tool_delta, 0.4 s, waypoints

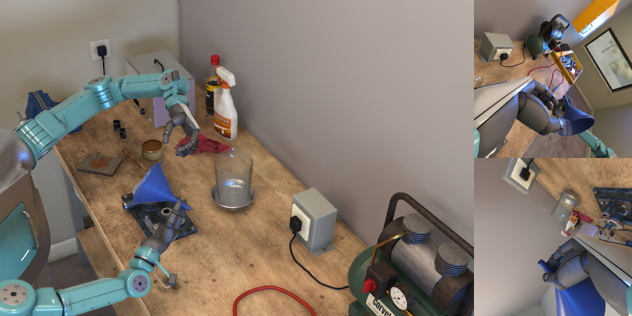R -120 978 1104, 37 -84 39, 16 48 86, 12, tips 15 32 124, 21 58 125, 4 60 124. L -145 903 1258, -40 13 -91, -83 -48 29, 29, tips 15 -25 124, 22 -69 125, 4 -69 125. Camera 1269, 1 60 80, 100 -2 0

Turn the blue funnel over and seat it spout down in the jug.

R497501508504505508488t502516495i499490496m501495499 L500500500500500500501t500501500i500500500m500500500
